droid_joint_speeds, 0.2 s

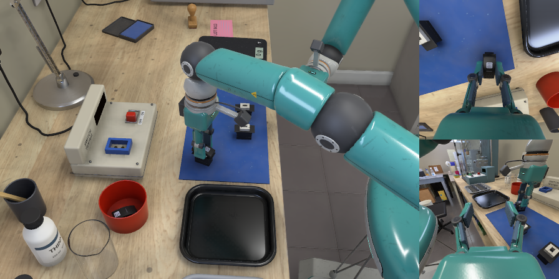R joints 31 33 130 76 75 11, 425 -137 126, 35 94 1, 94 -35 0, 66. L joints -25 72 37 -18 82 -164, 608 -41 52, -2 1 -100, 25 97 1, 23. Torso joints 523. Camera 464 572 721, 14 -68 -72, -98 -21 0

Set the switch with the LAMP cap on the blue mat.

[0.00, 0.00, 0.00, 0.00, 0.00, 0.00, 0.31, 0.00, 0.00, 0.01, 0.00, 0.00, 0.00, 0.52, 0.000]
